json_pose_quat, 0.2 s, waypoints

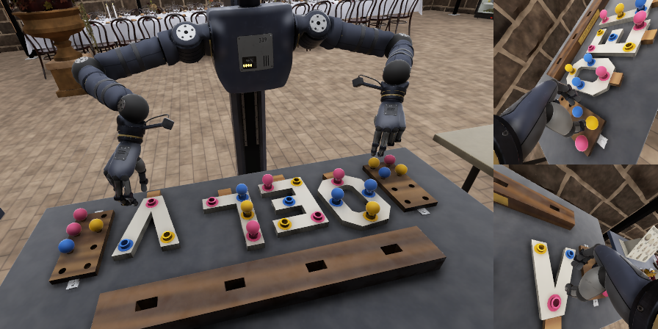R 498 -415 104, 0 0 -100, 90 -44 0, 39, tips 15 20 124, 24 74 125, 7 74 125, -10 40 66, -21 40 59. L 468 290 105, 0 0 -100, -85 53 0, 39, tips 14 -20 124, 24 -74 126, 6 -74 125, -10 -40 66, -22 -39 60. Base. Camera 1083 -210 553, -81 13 -57, 19 98 -6
{"right": {"position": [0.498, -0.415, 0.104], "rotation": [0.000, 0.848, 0.529, 0.000], "gripper": 0.039, "thumb": [0.015, 0.020, 0.124], "index": [0.024, 0.074, 0.125], "middle": [0.007, 0.074, 0.125], "ring": [-0.010, 0.040, 0.066], "little": [-0.021, 0.040, 0.059]}, "left": {"position": [0.468, 0.290, 0.105], "rotation": [0.002, -0.484, 0.875, 0.002], "gripper": 0.039, "thumb": [0.014, -0.020, 0.124], "index": [0.024, -0.074, 0.126], "middle": [0.006, -0.074, 0.125], "ring": [-0.010, -0.040, 0.066], "little": [-0.022, -0.039, 0.060]}, "base": [0.000, 0.000, 0.000]}

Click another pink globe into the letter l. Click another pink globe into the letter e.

{"right": {"position": [0.487, -0.466, 0.104], "rotation": [0.000, 0.871, 0.492, -0.001], "index": [0.024, 0.075, 0.125], "ring": [-0.010, 0.040, 0.065], "little": [-0.022, 0.039, 0.058]}, "left": {"position": [0.462, 0.318, 0.104], "rotation": [0.002, -0.449, 0.894, 0.001], "thumb": [0.015, -0.019, 0.124], "ring": [-0.010, -0.040, 0.065], "little": [-0.021, -0.039, 0.060]}}
